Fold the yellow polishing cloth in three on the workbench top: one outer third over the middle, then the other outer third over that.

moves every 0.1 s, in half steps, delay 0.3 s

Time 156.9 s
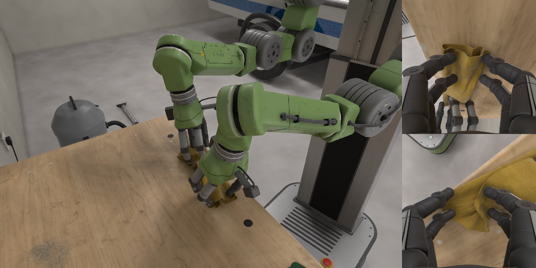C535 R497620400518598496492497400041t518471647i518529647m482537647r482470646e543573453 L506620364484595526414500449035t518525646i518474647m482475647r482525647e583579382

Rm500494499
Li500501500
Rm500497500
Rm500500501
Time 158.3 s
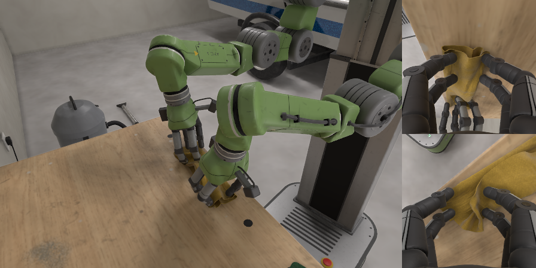C535 R493620398518598496491498400041t518471647i518529647m482528647r482469647e539571451 L506620364484595526414500449034t518525646i518475646m482475647r482525647e583580382

R495486497
R498478499
R502474501499500502500r500501500
R504474500498500503500
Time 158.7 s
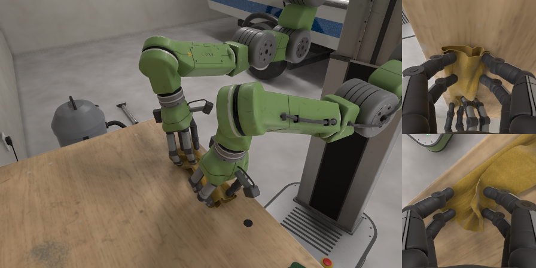C535 R490620397519598496491498400041t518471647i518529647m482528647r482470647e537570449 L506620364484595526414500449035t518525646i518474646m482475647r482525647e583580382

R506476499497500505500r500501500
R506476499496502507500 Li500501501
R506476499493502507500
R506484499
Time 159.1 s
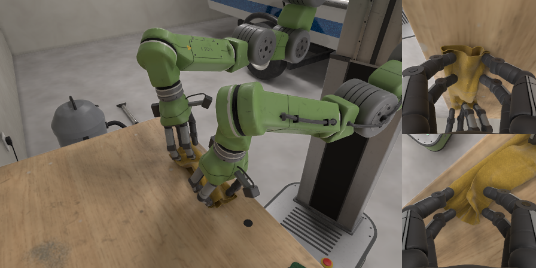C535 R490616397518598495491497400041t518471647i518529647m482528647r482471647e537568449 L506620364484595526414500449035t518525646i518474646m482475647r482525647e583580382

R503492499
hold
hold
Li500500499
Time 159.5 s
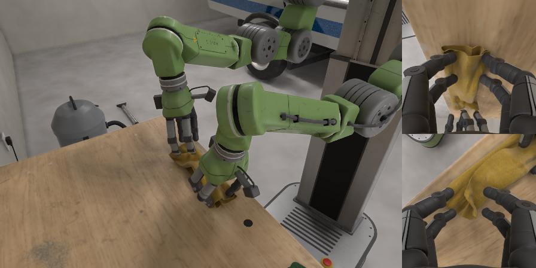C535 R490611396513599491490492401041t518471647i518529647m482528647r482471647e539568451 L506619364484595526414500449034t518525646i518475647m482475647r482525647e583580382

hold
R506498502502494501500t500505500i500495500m500495500r500505500
R513500501506482502500
R521504501511468502500t500506500i500495500m500495500r500505500
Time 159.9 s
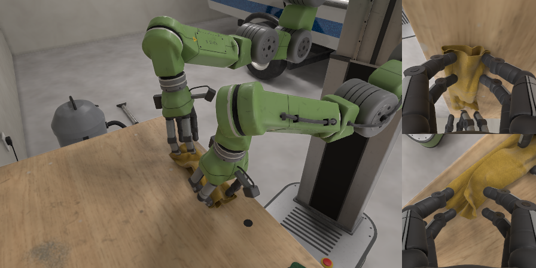C535 R490611396513599491490493401041t518471647i518529647m482528647r482471647e539568451 L506620364485595526414500449034t518525646i518475647m482475647r482525647e583579382

R522508502511460502500t500503499i500496499m500496499r500504499 Li500499500
R518510505507460500500t500509497i500487496m500487496r500513496
R513516506504468498500t500502500i500498500m500498500r500502500e499504490
R508518505502478497500t500505499i500493498m500493498r500507498e495514492
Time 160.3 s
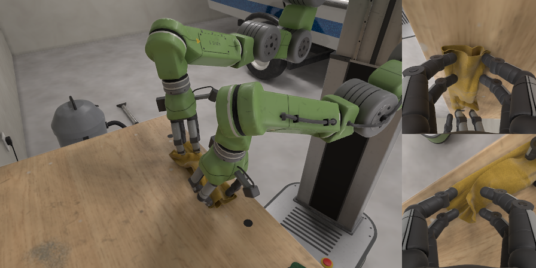C535 R492612396513599498506497400030t518477647i518524647m482523647r482476647e540566450 L506620364484595526414500449034t518525646i518475646m482475647r482525647e583580382

R507518504501486498500t500496502i500505502m500505502r500495502
R503512502501490498500t500497501
hold
Li500500501
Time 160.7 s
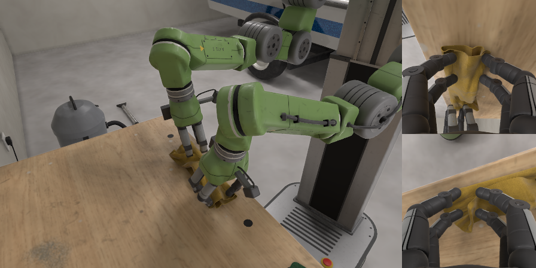C535 R494616397515599504526500403018t518483645i518516645m482516645r482483645e541566448 L506620364484595526414500449035t518525646i518474646m482475647r482525647e583580381

R503498502
hold
hold
R500504500t500505500i500495500m500495500r500505500
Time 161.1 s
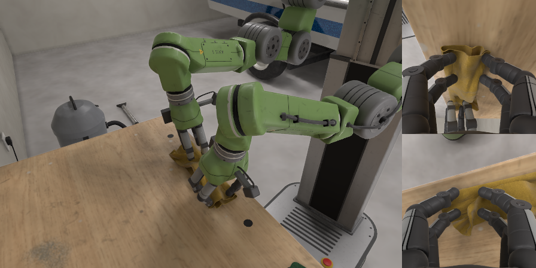C535 R495617398515599505529500404026t518479647i518521647m482521647r482479647e540566448 L506620364484595526414500449035t518525646i518474647m482475647r482525647e583580381

R499508497
R499506497t500505500i500495500m500495500r500505500 Li500500499
Rt500505500i500495500m500495500r500505500
Rt500505500i500495500m500495500r500505500
